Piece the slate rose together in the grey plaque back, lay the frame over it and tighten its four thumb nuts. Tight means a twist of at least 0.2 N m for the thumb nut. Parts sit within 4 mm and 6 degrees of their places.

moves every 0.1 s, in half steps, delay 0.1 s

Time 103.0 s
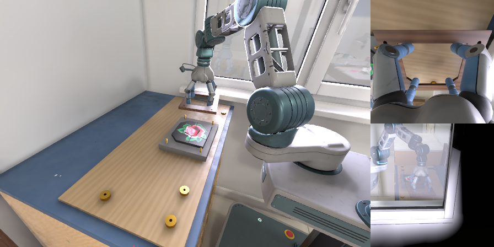C531 R523578441500600500583500555115t500432658i568500658m500566658r434500658e547488378

R485488434499404498500t500493499m500514498
R486492431499400498500m500515498r486500498
R486494431499398498500i508500499m500516498r485500498
R487494433497400499500t500492499
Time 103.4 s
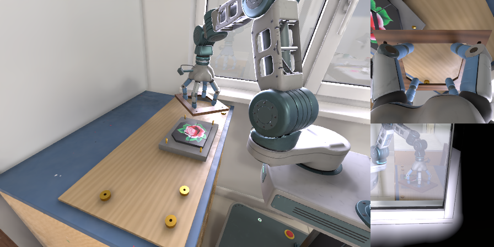C531 R519574426500600501521499598115t500432657i568500657m500566658r434500658e549483364

R485494432497400499500i509500499m500517497r484500497
R485496432499398498500m500518497r483500497
R486500431500398500500t500491499m500519497e509496448
R486502431499400498500i510500499r482500497
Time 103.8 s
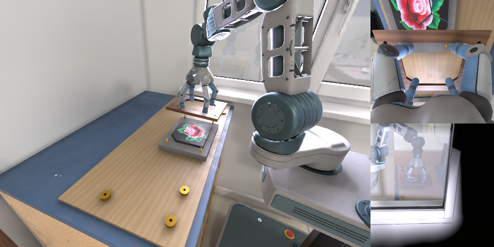C531 R516574412500600501448500586116t500432657i568500658m500566658r433500658e551481353

R486504431499400498500m500520497r481500497
R485506434499400498500t500490499m500521497
R485506432499400498500i511500499m500522496r480500497
R485506432500402500500r479500497
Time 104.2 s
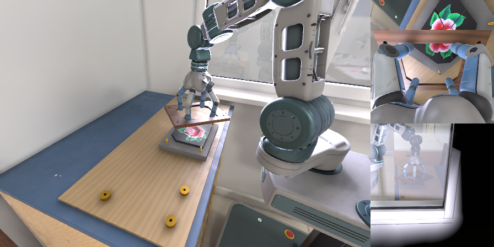C531 R514575399500600500407500537116t500432658i568500658m500566658r433500658e553480346

R488510440500410500500m500523495r479500496
R490512450499422498500t500489498i512500498m500524495r478500496
R493512466499448498500r477500496
R495510480498472501500m500525495
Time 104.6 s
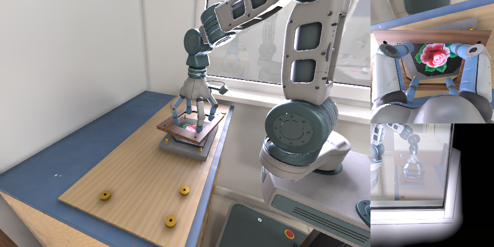C531 R511577386501600501406501466116t500432658i568500658m500566658r433500658e555479339

Rt500488498i513500497m500526494r476500495
R500502500500498500500i513500498
Rm500527494r475500494
R500500500i514500498m500528494r474500495
